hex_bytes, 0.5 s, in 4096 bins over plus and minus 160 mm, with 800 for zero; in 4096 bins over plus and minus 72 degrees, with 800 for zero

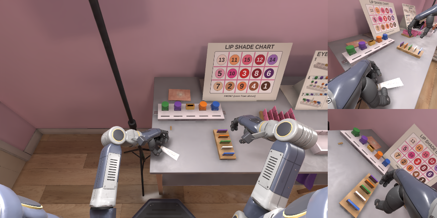R 309 567 297, 0 100 -1, -19 1 98, 43, tips 14 18 124, 23 76 125, 7 76 126, -10 40 66, -21 39 60. L 2 633 269, 53 79 -30, -49 0 -87, 20, tips 17 -23 106, 17 -72 108, 6 -44 74, -10 -40 67, -21 -39 60. Base. Head 0 53. Camera 663, 0 80 60, 100 0 0

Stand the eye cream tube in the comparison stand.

8008008008008008008D180080080080080080080080080080080080080080080076C7F48AE7FA801805CA0800800800800800800800800800800800800800800800800800800800800
